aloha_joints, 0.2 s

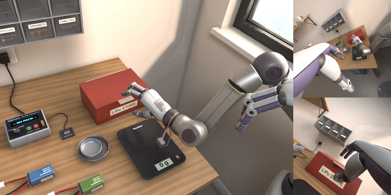R joints -14 48 113 -152 80 152, 692 -104 105, 79 -22 -58, 55 -16 82, 67, tips 16 10 137, 26 94 138, 5 94 138, -11 31 88. L joints -65 -2 88 -38 89 49, 302 107 408, 0 0 -100, -99 14 0, 106, tips 17 12 136, 28 -115 137, 6 -116 138, -18 -116 134. Camera 433 466 723, 25 -69 -68, -91 -41 9
[-1.140, -0.043, 1.539, -0.672, 1.556, 0.857, 1.00, 0.017, 0.012, 0.136, 0.028, -0.115, 0.137, 0.006, -0.116, 0.138, -0.018, -0.116, 0.134, -0.239, 0.844, 1.966, -2.648, 1.403, 2.650, 0.64, 0.016, 0.010, 0.137, 0.026, 0.094, 0.138, 0.005, 0.094, 0.138, -0.011, 0.031, 0.088]

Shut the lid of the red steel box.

[-1.140, -0.044, 1.539, -0.672, 1.556, 0.858, 1.00, 0.017, 0.012, 0.136, 0.028, -0.115, 0.137, 0.005, -0.116, 0.138, -0.018, -0.116, 0.134, -0.296, 0.794, 2.029, -2.590, 1.424, 2.639, 0.85, 0.016, -0.002, 0.137, 0.027, 0.104, 0.138, 0.005, 0.105, 0.138, -0.011, 0.031, 0.089]
